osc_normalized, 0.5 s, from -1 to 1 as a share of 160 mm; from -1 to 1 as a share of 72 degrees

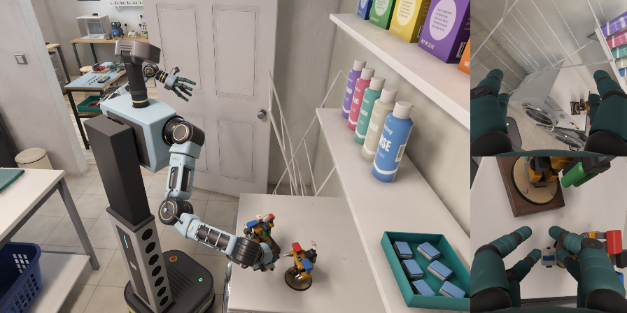R 28 -624 103, 61 7 -79, 67 -57 48, 21, tips 19 -29 131, 19 8 131, -19 17 133, -19 -18 133. L 442 149 413, 46 -75 -49, -31 -65 70, 112, tips 19 66 131, 19 -66 131, -19 -66 131, -19 66 131. Base. Camera -555 -969 958, 65 53 -54, 63 -78 -1

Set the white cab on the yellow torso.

[0.055, -0.216, 0.332, 0.150, -0.316, -0.239, 0.63, 0.000, 0.000, 0.000, 0.000, 0.000, 0.000, 0.000, 0.000, 0.000, 0.000, 0.000, 0.000, 0.000, -0.002, 0.000, 0.000, 0.000, 0.000, -1.00, 0.000, 0.000, 0.000, 0.000, 0.000, 0.000, 0.000, 0.000, 0.000, 0.000, 0.000, 0.000, 0.000, 0.000, 0.000]
